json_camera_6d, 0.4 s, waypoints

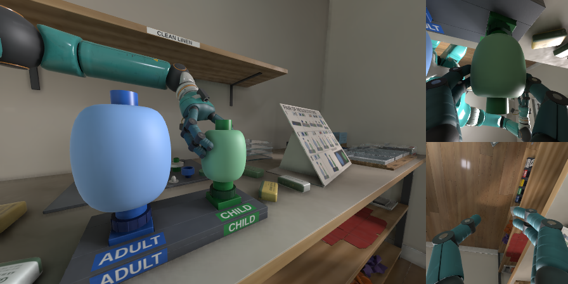R 413 38 153, 0 99 11, -67 -8 74, 56, tips 0 -37 146, 12 36 147, -12 36 147. L 17 5 296, 49 77 -41, 72 -8 69, 83, tips 0 53 145, 12 -49 146, -12 -46 146. Base. Camera 182, 0 -99 -11
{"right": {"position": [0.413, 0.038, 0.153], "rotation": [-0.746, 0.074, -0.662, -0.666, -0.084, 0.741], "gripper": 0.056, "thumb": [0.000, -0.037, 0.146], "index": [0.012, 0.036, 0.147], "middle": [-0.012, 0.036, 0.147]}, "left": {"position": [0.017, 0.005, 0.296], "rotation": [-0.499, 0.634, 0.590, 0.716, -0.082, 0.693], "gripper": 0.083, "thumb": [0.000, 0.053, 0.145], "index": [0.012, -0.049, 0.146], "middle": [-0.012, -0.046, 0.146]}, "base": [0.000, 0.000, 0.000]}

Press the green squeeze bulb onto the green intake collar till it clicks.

{"right": {"position": [0.413, 0.039, 0.153], "rotation": [-0.746, 0.073, -0.662, -0.666, -0.083, 0.741], "gripper": 0.056, "thumb": [0.000, -0.037, 0.146], "index": [0.012, 0.036, 0.147], "middle": [-0.012, 0.036, 0.147]}, "left": {"position": [0.017, 0.009, 0.297], "rotation": [-0.500, 0.635, 0.589, 0.716, -0.080, 0.693], "gripper": 0.077, "thumb": [0.000, 0.054, 0.145], "index": [0.012, -0.050, 0.146], "middle": [-0.012, -0.048, 0.146]}, "base": [0.000, 0.000, 0.000]}
